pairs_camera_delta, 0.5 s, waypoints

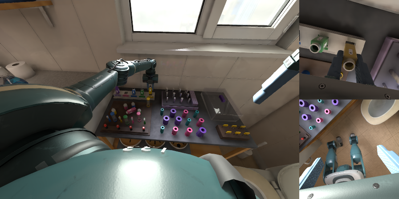R 267 18 172, 0 69 73, 85 39 -36, 110. L 6 -89 797, 0 68 73, 100 5 -5, 24. Base. Head 32 47. Camera 605, 0 -68 -73

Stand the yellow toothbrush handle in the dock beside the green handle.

R: position x=+0 y=+0 z=+0 | L: position x=+1 y=+9 z=+9 rotation rx=+0.3 ry=+0.6 rz=+0.6 grip=-2 | base forward=+0 left=+0 turn_left=+0.0
